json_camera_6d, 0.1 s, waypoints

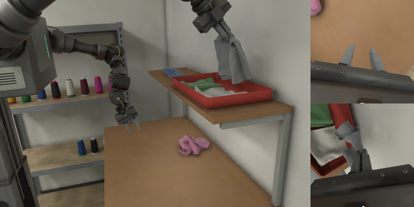R 242 -216 728, 69 64 34, 69 -72 -5, 3. L -112 142 1195, 41 84 35, -89 46 -7, 39. Base. Camera 592, -7 -95 -30
{"right": {"position": [0.242, -0.216, 0.728], "rotation": [-0.215, -0.275, 0.937, 0.692, -0.720, -0.053], "gripper": 0.003}, "left": {"position": [-0.112, 0.142, 1.195], "rotation": [0.216, 0.281, -0.935, -0.887, 0.458, -0.067], "gripper": 0.039}, "base": [0.000, 0.000, 0.000]}

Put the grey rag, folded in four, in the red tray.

{"right": {"position": [0.263, -0.208, 0.730], "rotation": [-0.207, -0.275, 0.939, 0.718, -0.694, -0.044], "gripper": 0.000}, "left": {"position": [-0.112, 0.142, 1.196], "rotation": [0.216, 0.280, -0.935, -0.887, 0.457, -0.067], "gripper": 0.039}, "base": [0.000, 0.000, 0.000]}
